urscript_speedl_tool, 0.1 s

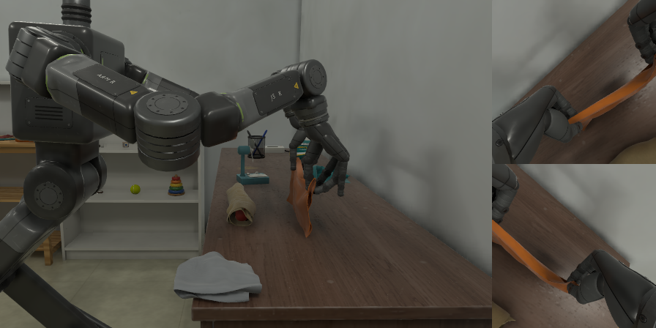R 147 197 811, -31 95 2, 95 30 10, 0, tips 14 37 123, 19 49 125, 3 48 124, -12 47 121, -27 88 110. L 142 196 1004, -31 95 -3, -95 -30 7, 0, tips 14 -31 124, 18 -46 124, 4 -45 124, -12 -47 122, -27 -49 109. Base. Camera 1108, 0 18 98, 100 -1 0

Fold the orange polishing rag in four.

speedl(in_tool([-0.008, 0.077, 0.041, 0.04, 0.03, -0.01]), a=5) # right
rq_move(255) # right
set_thumb([0.000, 0.000, 0.000]) # right
set_index([0.000, 0.000, 0.000]) # right
set_middle([0.000, 0.000, 0.000]) # right
set_ring([0.000, 0.000, 0.000]) # right
set_little([0.000, 0.000, 0.000]) # right
speedl(in_tool([-0.015, -0.076, 0.035, 0.00, 0.00, 0.00]), a=5) # left
rq_move(255) # left
set_thumb([0.000, 0.000, 0.000]) # left
set_index([0.000, 0.000, 0.000]) # left
set_middle([0.000, 0.000, 0.000]) # left
set_ring([0.000, 0.000, 0.000]) # left
set_little([0.000, 0.000, 0.000]) # left
set_base([0.000, 0.000, 0.00])
